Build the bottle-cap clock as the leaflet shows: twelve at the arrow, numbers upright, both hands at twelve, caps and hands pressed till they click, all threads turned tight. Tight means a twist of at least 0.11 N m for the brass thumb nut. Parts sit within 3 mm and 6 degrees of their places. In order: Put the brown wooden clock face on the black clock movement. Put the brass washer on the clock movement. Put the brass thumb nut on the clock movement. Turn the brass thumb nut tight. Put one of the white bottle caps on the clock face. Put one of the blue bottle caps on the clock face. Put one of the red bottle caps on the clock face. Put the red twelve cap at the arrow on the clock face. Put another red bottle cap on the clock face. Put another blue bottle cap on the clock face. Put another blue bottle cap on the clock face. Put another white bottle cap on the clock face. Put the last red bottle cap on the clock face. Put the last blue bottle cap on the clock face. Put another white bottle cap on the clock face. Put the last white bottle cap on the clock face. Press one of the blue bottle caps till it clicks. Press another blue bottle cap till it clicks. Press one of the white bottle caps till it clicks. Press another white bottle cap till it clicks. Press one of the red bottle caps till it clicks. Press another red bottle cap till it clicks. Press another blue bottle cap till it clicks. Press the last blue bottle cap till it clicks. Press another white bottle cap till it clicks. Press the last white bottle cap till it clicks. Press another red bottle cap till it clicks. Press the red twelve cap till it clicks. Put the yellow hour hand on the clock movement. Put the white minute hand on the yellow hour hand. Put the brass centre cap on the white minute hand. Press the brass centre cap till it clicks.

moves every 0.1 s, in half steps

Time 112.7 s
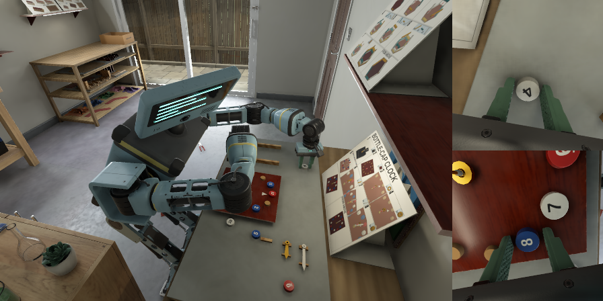C536 R512678452500600500403500523047e505628375 L591683469500600500400500503030e533636519

hold
hold
L500500500500500500495
R500488498
R501470494
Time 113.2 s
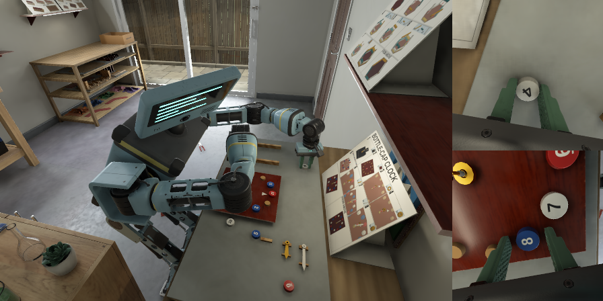C536 R512676451500600500403500523046e504628375 L591683469500600500400500503029e533636519

R508460473500502500500 L498488500
R516466438500506500500 L498466500
R525474406500508500500 L483452488500516500500
R529482387500510500500 L454452466500542502500
